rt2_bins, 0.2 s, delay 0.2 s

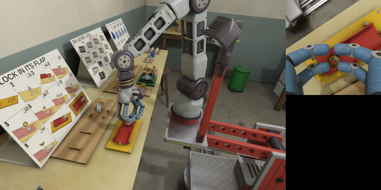R 566 316 51, -24 15 -96, 51 86 0, 5, tips 18 -13 129, 18 9 128, -18 14 131, -18 -14 131. Base. Camera 439 942 539, 12 -86 -49, -98 -19 8

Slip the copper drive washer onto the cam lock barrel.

0 128 128 124 128 129 128 244 128 128 128 128 128 128 128 128 128 128 128 128 128 128 128
